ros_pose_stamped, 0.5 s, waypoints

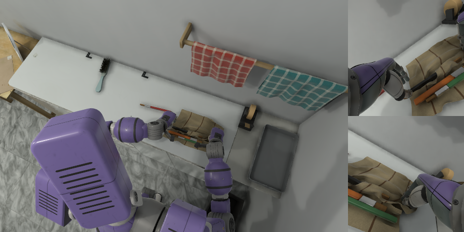R 475 -161 811, 0 14 -99, 100 -1 0, 0, tips 15 46 124, 22 52 126, 4 45 123, -13 46 121. L 462 58 843, 3 0 -100, -100 1 -3, 24, tips 15 -27 124, 21 -66 126, 4 -66 126, -13 -66 122. Base. Camera 144 -190 1965, 30 21 -93, 39 -92 -8
right_pose: {position: {x: 0.4748, y: -0.1608, z: 0.8113}, orientation: {x: -0.709, y: -0.702, z: -0.050, w: 0.048}}
right_gripper: {position: 0.0000}
right_thumb: {thumb_x: 0.0148, thumb_y: 0.0464, thumb_z: 0.1238}
right_index: {index_x: 0.0220, index_y: 0.0523, index_z: 0.1261}
right_middle: {middle_x: 0.0043, middle_y: 0.0450, middle_z: 0.1235}
right_ring: {ring_x: -0.0126, ring_y: 0.0458, ring_z: 0.1211}
left_pose: {position: {x: 0.4624, y: 0.0575, z: 0.8427}, orientation: {x: -0.703, y: 0.711, z: -0.013, w: 0.011}}
left_gripper: {position: 0.0239}
left_thumb: {thumb_x: 0.0148, thumb_y: -0.0267, thumb_z: 0.1241}
left_index: {index_x: 0.0212, index_y: -0.0658, index_z: 0.1256}
left_middle: {middle_x: 0.0041, middle_y: -0.0655, middle_z: 0.1257}
left_ring: {ring_x: -0.0126, ring_y: -0.0665, ring_z: 0.1218}
base: {forward: 0.0000, left: 0.0000, turn_left: 0.000}

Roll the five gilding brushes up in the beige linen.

right_pose: {position: {x: 0.4734, y: -0.1611, z: 0.8064}, orientation: {x: -0.709, y: -0.702, z: -0.046, w: 0.050}}
right_thumb: {thumb_x: 0.0169, thumb_y: 0.0584, thumb_z: 0.1193}
right_index: {index_x: 0.0205, index_y: 0.0410, index_z: 0.1218}
right_middle: {middle_x: 0.0044, middle_y: 0.0447, middle_z: 0.1235}
right_ring: {ring_x: -0.0128, ring_y: 0.0465, ring_z: 0.1215}
left_pose: {position: {x: 0.4588, y: 0.0617, z: 0.8296}, orientation: {x: -0.703, y: 0.712, z: -0.003, w: 0.003}}
left_gripper: {position: 0.0184}
left_thumb: {thumb_x: 0.0150, thumb_y: -0.0293, thumb_z: 0.1246}
left_index: {index_x: 0.0212, index_y: -0.0628, index_z: 0.1254}
left_middle: {middle_x: 0.0041, middle_y: -0.0634, middle_z: 0.1246}
left_ring: {ring_x: -0.0126, ring_y: -0.0639, ring_z: 0.1217}
